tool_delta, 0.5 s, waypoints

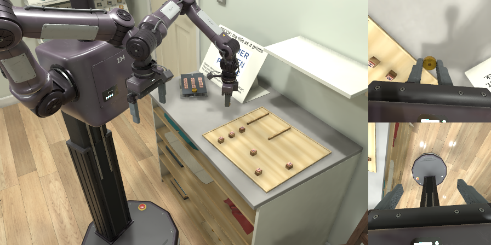R -129 578 812, 0 100 0, -59 0 -81, 110. L 171 917 1320, 0 100 0, 23 0 97, 27. Base. Camera 1004, -3 62 79, 100 4 0

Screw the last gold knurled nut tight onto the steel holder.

R500500500500500500500 L597623478500500439488 B500500500
